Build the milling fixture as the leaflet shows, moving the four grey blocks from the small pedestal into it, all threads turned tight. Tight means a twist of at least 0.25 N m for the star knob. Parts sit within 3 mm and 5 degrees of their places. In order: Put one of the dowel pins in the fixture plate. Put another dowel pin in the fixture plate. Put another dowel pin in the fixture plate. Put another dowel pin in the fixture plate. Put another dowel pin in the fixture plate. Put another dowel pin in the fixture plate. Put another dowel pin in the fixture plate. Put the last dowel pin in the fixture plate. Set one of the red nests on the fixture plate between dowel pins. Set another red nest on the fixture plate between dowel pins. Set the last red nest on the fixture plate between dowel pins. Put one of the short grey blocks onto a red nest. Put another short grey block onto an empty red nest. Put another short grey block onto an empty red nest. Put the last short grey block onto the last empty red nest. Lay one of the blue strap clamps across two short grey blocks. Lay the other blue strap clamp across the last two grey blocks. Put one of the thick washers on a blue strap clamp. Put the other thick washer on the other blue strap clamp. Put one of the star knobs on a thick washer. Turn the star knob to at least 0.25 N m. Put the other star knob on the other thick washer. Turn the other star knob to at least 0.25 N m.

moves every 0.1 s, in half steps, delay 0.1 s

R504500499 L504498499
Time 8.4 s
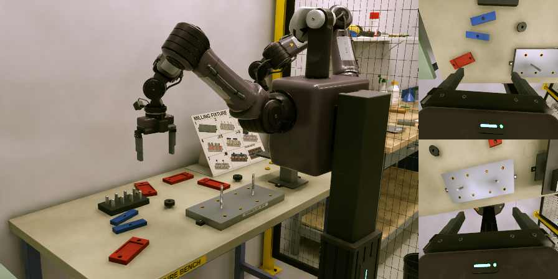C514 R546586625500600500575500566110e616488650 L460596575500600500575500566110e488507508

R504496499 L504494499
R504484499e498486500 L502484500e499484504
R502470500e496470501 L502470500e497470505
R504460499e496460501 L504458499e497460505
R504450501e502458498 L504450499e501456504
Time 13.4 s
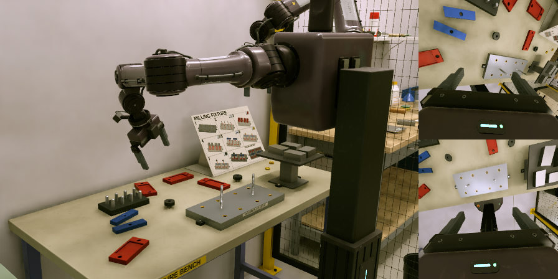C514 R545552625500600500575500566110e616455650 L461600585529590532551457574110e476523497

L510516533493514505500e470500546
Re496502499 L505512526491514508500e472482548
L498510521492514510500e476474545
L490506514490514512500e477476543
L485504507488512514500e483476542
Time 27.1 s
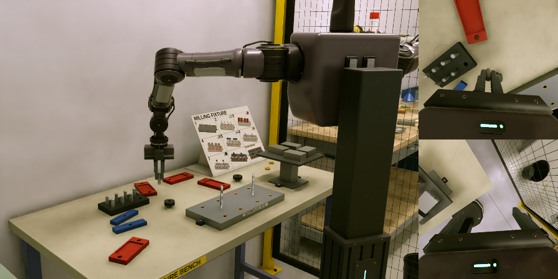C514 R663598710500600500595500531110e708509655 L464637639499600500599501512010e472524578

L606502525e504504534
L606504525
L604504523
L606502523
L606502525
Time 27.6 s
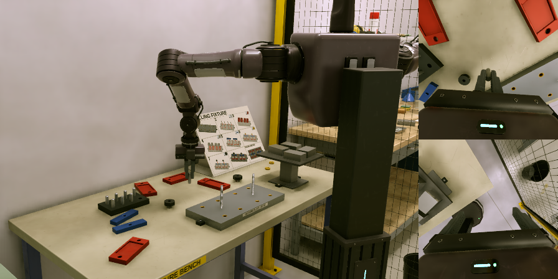C514 R663598710500600500595500531110e708509655 L492638646499600500599501512010e474526587

L604504525e520512563
L604504523e525510569
L604502523e529514568
L604504523e536518571
L602506522
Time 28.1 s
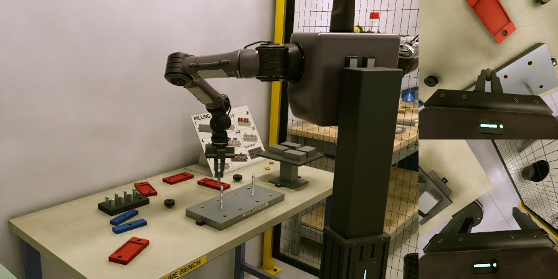C514 R663598710500600500595500531110e708509655 L521640653500600500599500512010e481530605

L591510520
L579516518
L562518515
L546516508
L529512505
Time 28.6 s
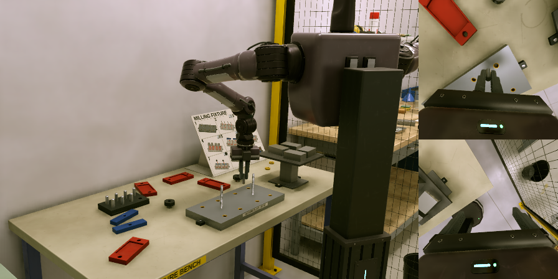C514 R663598710500600500595500531110e708509655 L541644658499600500599501512010e491537618

L517508503e515502516
hold
R499498496
hold
hold
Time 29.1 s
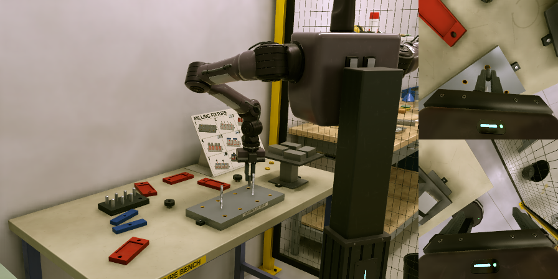C514 R663598710500600500595500531110e708509655 L544645659500600500599500512010e493537620

hold
hold
hold
L497500496
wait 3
L497500496
L496506499
L496510499502500498500
L498510498
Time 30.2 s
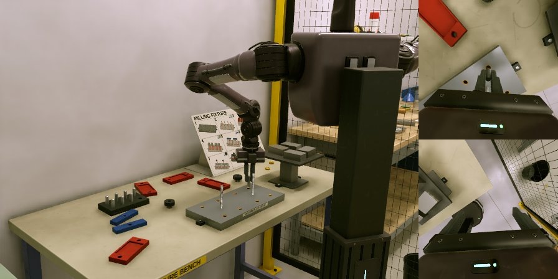C514 R663598710500600500595500531110e708509655 L543646659500600500599500512010e493538620

L497508496
L499508496
L500508498
L500508498
L497510496
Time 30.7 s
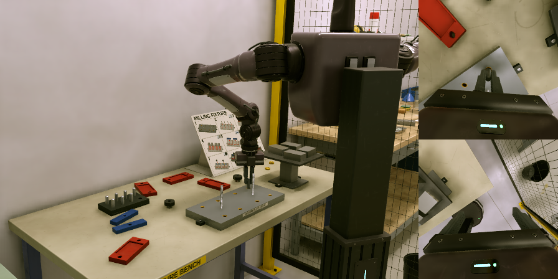C514 R663598710500600500595500531110e708509655 L543649659501600501599499512010e493539620

L497510496
L497508496
L497508496
L497510496
L497508496
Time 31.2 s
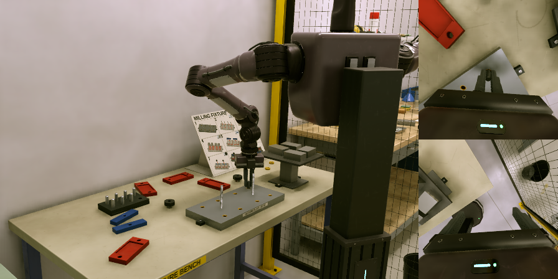C514 R663598710500600500595500531110e708509655 L543652659501600501599499512010e494541620

hold
hold
L498498498
hold
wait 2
L499498496
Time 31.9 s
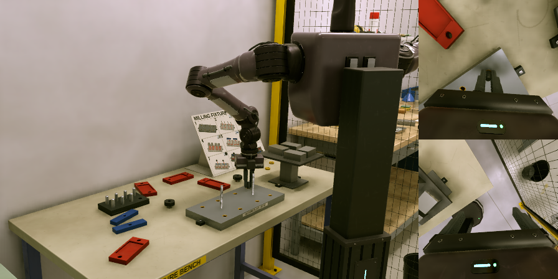C514 R663598710500600500595500531110e708509655 L543652659501600500599499512010e494541620

hold
hold
hold
L500500498500500500519
hold
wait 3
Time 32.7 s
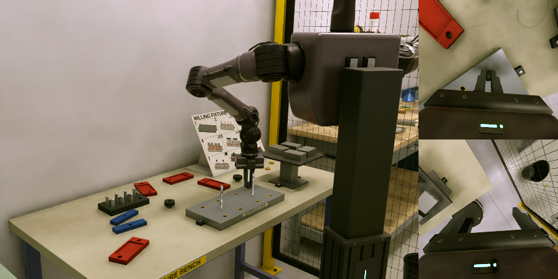C514 R663598710500600500595500531110e708509655 L543652659500600501599500512023e494541620

hold
L497496496
L497482496
L497464496
L495444497
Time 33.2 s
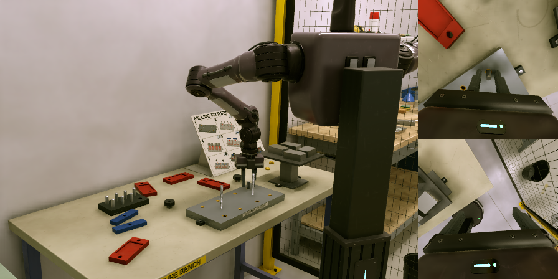C514 R663598710500600500595500531110e708509655 L543648659501600501599499512029e493539619

L485432497500502500500
L449452489500506500500
L411480480498510500500e457468453
L390494478498512500500e457472445
L386498478500512500500e460478440
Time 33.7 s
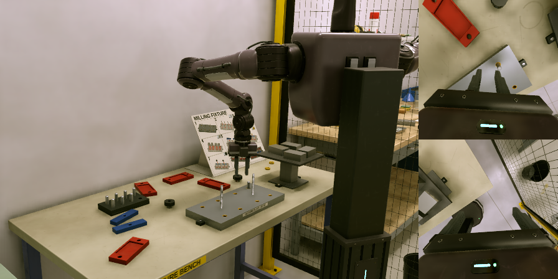C514 R663598710500600500595500531110e708509655 L529638657500600500600500506029e483531609

L386500477500512500500e467484441
L390498478500512500500e474484448
L390498478500512500500
L390498480500512502500
L390500478500512502500
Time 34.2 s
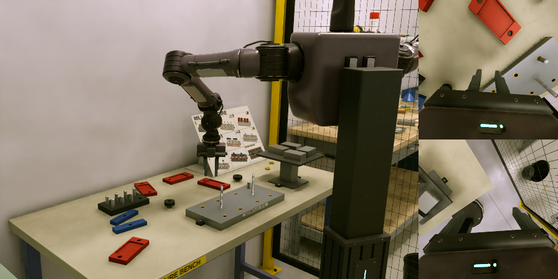C514 R663598710500600500595500531110e708509655 L499638651501600500600499495029e475526592

L388500478500512500500
L388498478500512500500e494490477
L388498478500512502500e496492489
L390498480500512502500e499496494
L392498479500512500500e501500504
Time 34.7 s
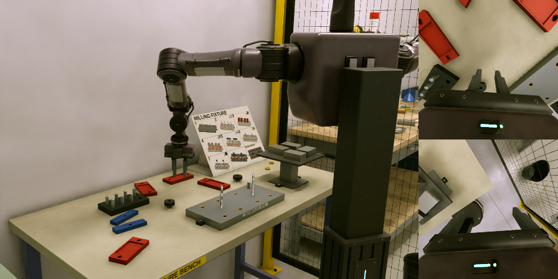C514 R663598710500600500595500531110e708509655 L468638646500600500599500483029e473524585

L392498479500512500500
L392498479500512502500
L405504479500510502500
L417510483500508502500
L437516487500508502500
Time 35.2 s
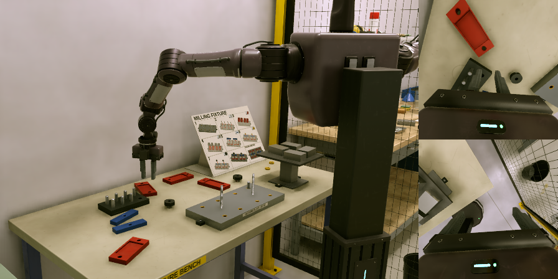C514 R662598710500600500595500531110e708509655 L437640640500600500596500472029e474527589

L453518490500506500500
L470514491
L483508495500502502500
hold
hold
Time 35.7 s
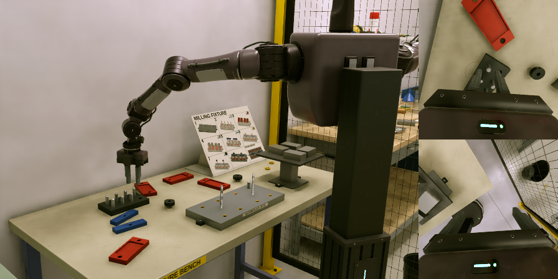C514 R662598710500600500595500531110e709509655 L429643639500600500595500468029e477532595

hold
L502498498
L502500498
L506510499
L510522498
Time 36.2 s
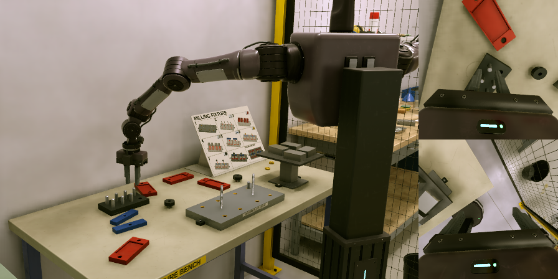C514 R662598710500600500595500531110e708509655 L429644639500600500595500469029e477533595

L507536497
L504544497
L502532498
L502516498500500500500
hold
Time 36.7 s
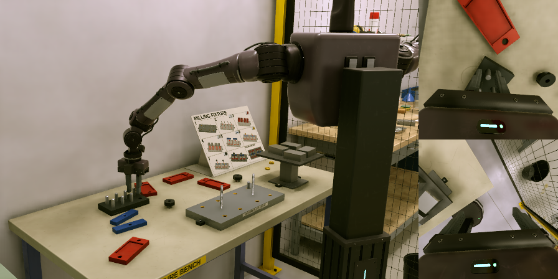C514 R662598710500600500595500531110e708509655 L430653639500600500595500469029e480540599

hold
hold
L504498497
L504498497500500500470
hold
hold
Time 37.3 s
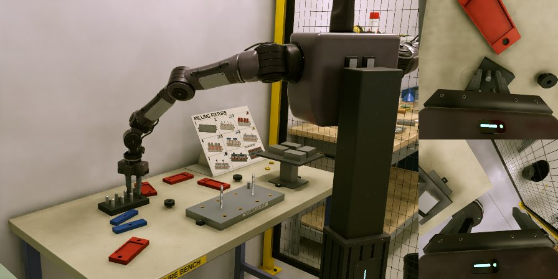C514 R662598710500600500595500531110e708509655 L430653639500600500595500469029e480540599

hold
hold
hold
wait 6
L506496497
hold
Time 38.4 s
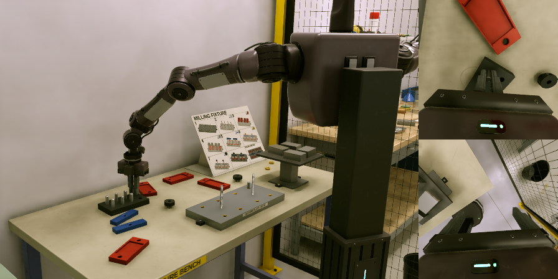C514 R662598710500600500595500531110e708509655 L430653639500600500595500469010e480540599

hold
L504480497
L506460497
L507440497
L518430497
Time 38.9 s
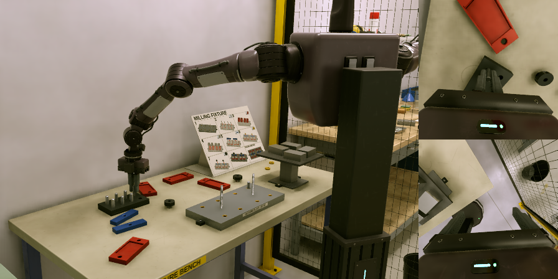C514 R662598710500600500595500531110e709509655 L431648639500600500595500469010e477533594

L553438498
L587456498
L604470499
L608478500
L610482502
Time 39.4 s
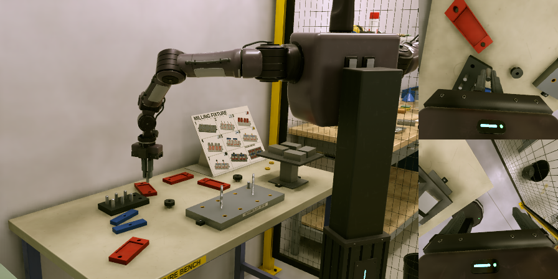C514 R662598710500600500595500531110e708509655 L452635639500600500595500469010e472524579

L610484502e498492488
L610484500e499490496
L608484498
L608484498
L610484500
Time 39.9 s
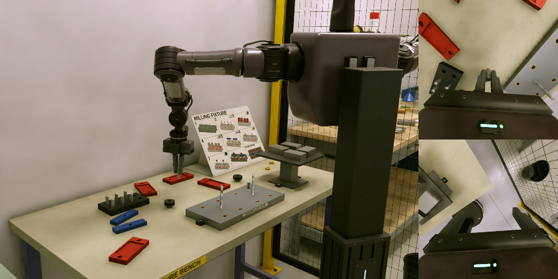C514 R663598710500600500595500531110e708509655 L479631639500600500595500469010e472523576

L610482500
L608484498500500500500e505500540
L608484498e507498548
L608484500e511498559
L610484500
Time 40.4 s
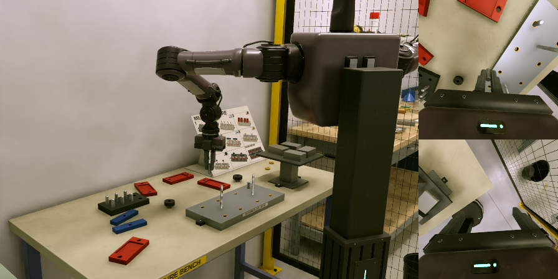C514 R663598710500600500595500531110e708509655 L512626640500600500595500469010e473523587

L608484500
L608484498
L608486498
L608490498e545506589
L606500499
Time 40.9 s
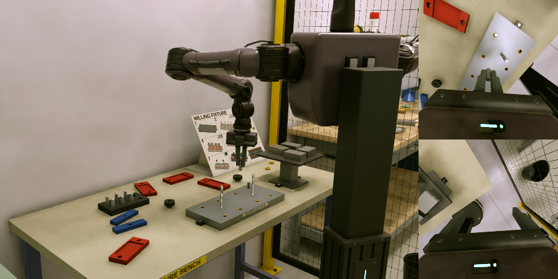C514 R663598710500600500595500531110e708509655 L542623640500600500595500469010e482525609

L587526498
L567554498
L549570499
L534574498
L524562498e530536519
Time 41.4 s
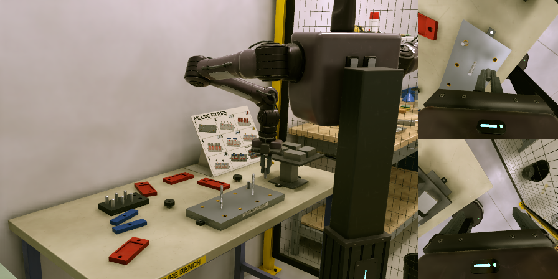C514 R663598710500600500595500531110e708509655 L560637641499600499595500469010e496537623

L520548498e523526514
L514530497e516520507
L507518497e509514502
L502508498e504506501
Le502500502
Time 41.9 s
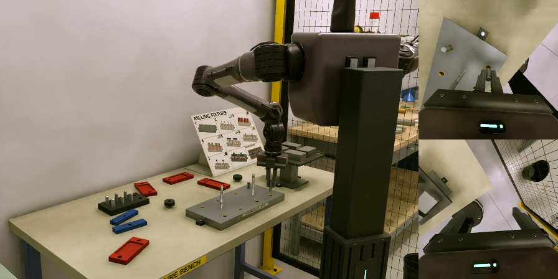C514 R663598710500600500595500531110e708509655 L563645641500600500595500469010e500541625

hold
hold
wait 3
L496500499
hold
hold
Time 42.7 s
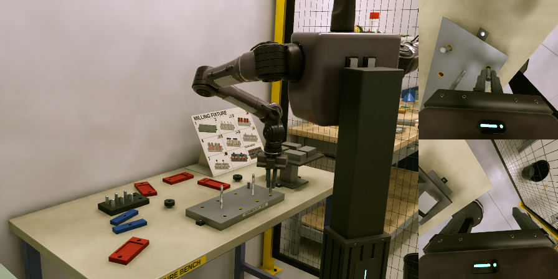C514 R663598710500600500595500531110e708509655 L563646641500600500595500469010e499541625

L499498496
hold
L499502496502500500500
L499506496
L499508494502500498500
L499508496
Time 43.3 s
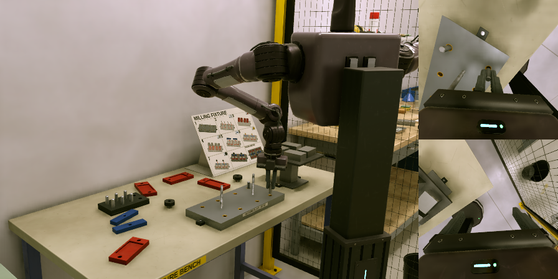C514 R663598710500600500595500531110e708509655 L563647640501600501595500469010e499542624

L499510496
L500510498
L500508498
L500508498
L499508496
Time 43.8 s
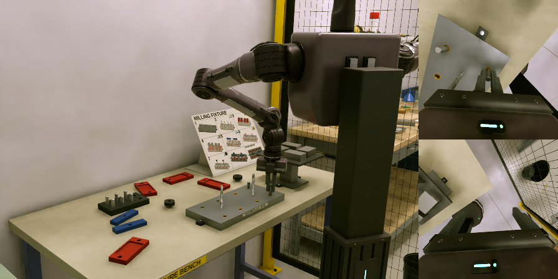C514 R663598710500600500595500531110e708509655 L563650640500600501595500469010e499543624

L499510496
L499508496
L499508496
L499508496
L499506496
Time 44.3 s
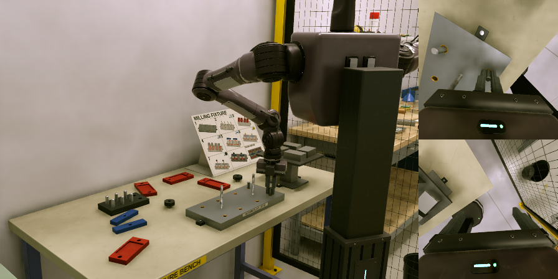C514 R663598710500600500595500531110e708509655 L563652640501600501595500469010e500545623

hold
hold
L499500496500500500520
hold
hold
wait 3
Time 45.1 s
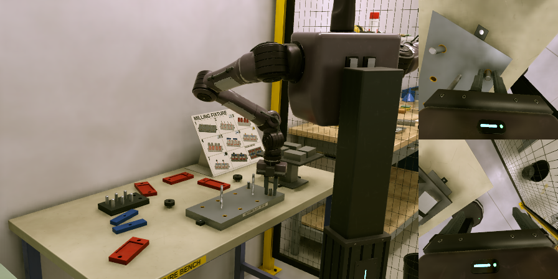C514 R663598710500600500595500531110e708509655 L563653640500600501595500469030e500545623

L498496498
L498482498
L500466498
L500446498e493468507
L498428498
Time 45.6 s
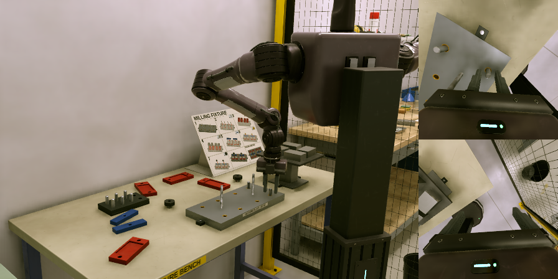C514 R663598710500600500595500531110e708509655 L563645640501600501595500469030e499541624

L479416498500496500500
L458416492500492500500
L433440488500488500500
L412470488498486500500e441466436
L400490486498484500500e443474423
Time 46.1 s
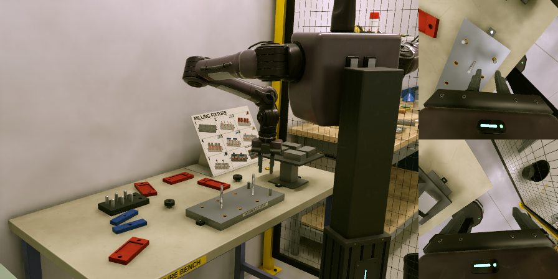C514 R663598710500600500595500531110e708509655 L549628639501600501597500477030e486530613

L395498485500482500500e447480412
L395504485500482500500e455484411
L397506485500484500500
L397508485500482500500
L395510485500482502500
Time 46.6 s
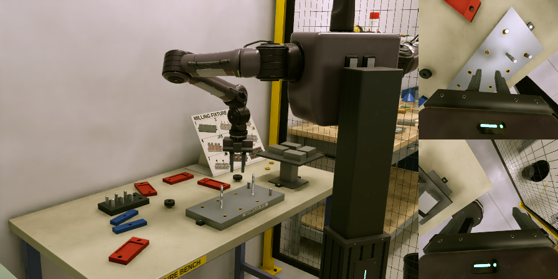C514 R663598710500600500595500531110e708509655 L521629635501600501600499493030e474526588

L397512485500482500500
L397512485500482500500
L396510487500484500500
L398508486500484500500
L398510486500482502500
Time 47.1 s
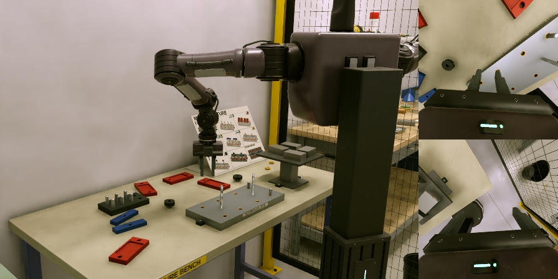C514 R663598710500600500595500531110e708509655 L493632632501600500600499510030e472525571

L398510486500482502500e499494484
L398510486500482500500
L398508486500482500500
L397510485500482502500
L398510486500482502500
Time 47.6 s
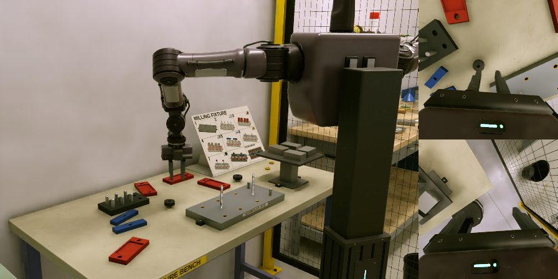C514 R663598710500600500595500531110e708509655 L467635629501600500597499525030e472524566

L400510486498484500500
L402510486498484500500
L408514489500484502500
L421518490500486502500e504510544
L439518491500488502500
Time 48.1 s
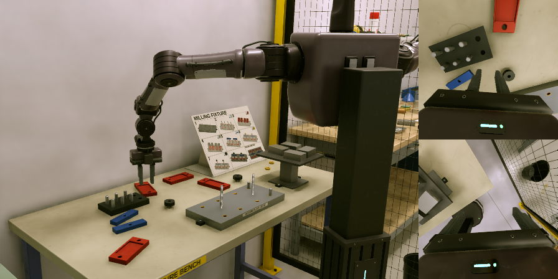C514 R662598710500600500595500531110e708509655 L438640625501600500591500541030e472527574

L454516492500492502500
L470512493500494500500
L483506495
L493502497
L500500498500500502500
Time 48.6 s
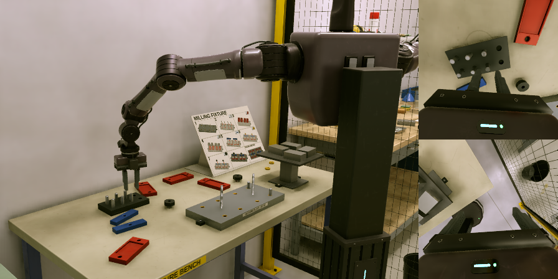C514 R662598710500600500595500531110e708509655 L430643624501600500589499545030e473530580

hold
hold
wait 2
L504498499
L506498499
hold
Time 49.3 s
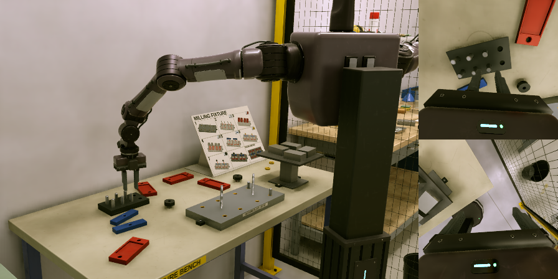C514 R662598710500600500595500531110e708509655 L430643624500600500589500545030e473530579

hold
hold
L502508500
L502522500
L502536500
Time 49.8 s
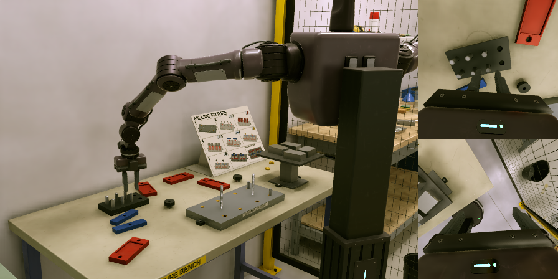C514 R662598710500600500595500531110e708509655 L430646625500600500589500545030e473531581

L502542498
L502532500
L502516498
hold
hold
